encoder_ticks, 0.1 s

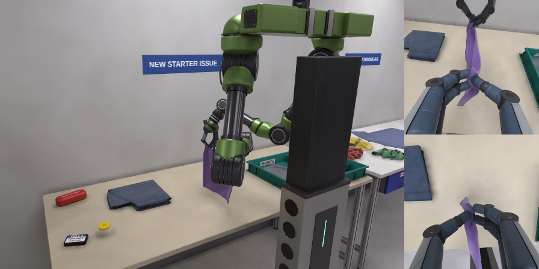R joints -24 18 94 32 -86 116, 562 50 294, 17 0 -99, 1 -100 0, 1, tips 0 -8 142, 12 10 145, -12 9 145. L joints -46 -38 134 3 -35 115, 351 49 295, 76 0 -65, 0 -100 0, 0, tips 0 8 142, 12 -9 145, -12 -7 144. Torso joints 841. Base. Camera -768 883 815, 83 -49 -28, -51 -86 0
1773,2258,3116,2417,1065,3364,1,0,-8,142,12,10,145,-12,9,145,1528,1614,3568,2086,1647,3354,0,0,8,142,12,-9,145,-12,-7,144,841,0,0,2048

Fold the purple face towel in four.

1772,2259,3119,2415,1064,3367,0,0,5,136,12,-2,140,-12,-3,140,1521,1612,3570,2062,1651,3375,0,0,-5,136,12,3,140,-12,3,139,841,0,0,2048
